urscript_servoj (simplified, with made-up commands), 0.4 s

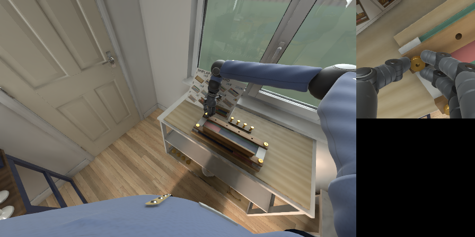R joints 88 24 -101 90 -78 -2 -54, 800 -58 832, 0 1 -100, -87 -50 0, 14, tips 0 -19 177, 15 17 177, -15 18 178. Torso joints 703. Base. Camera 133 13 1515, 63 15 -76, 23 -97 0
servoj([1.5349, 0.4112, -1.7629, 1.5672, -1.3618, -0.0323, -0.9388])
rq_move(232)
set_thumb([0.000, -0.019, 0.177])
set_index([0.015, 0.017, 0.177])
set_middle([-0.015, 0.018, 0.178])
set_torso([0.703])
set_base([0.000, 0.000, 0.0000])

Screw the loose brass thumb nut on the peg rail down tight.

servoj([1.4845, 0.4249, -1.6803, 1.5584, -1.4165, -0.0766, -0.1626])
rq_move(255)
set_thumb([0.000, -0.008, 0.172])
set_index([0.015, 0.010, 0.175])
set_middle([-0.015, 0.008, 0.174])
